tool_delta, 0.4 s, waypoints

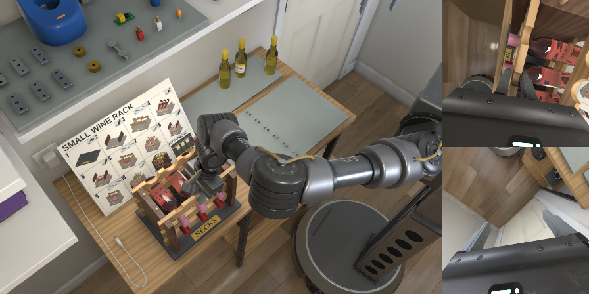R 594 925 1219, 0 100 0, -99 0 -15, 110. L -63 1010 476, -19 97 -16, -66 -1 75, 22. Base. Camera 1216, 0 84 54, 100 0 0

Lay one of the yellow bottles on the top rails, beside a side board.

R500500500 L501500496500500500526 B500500500
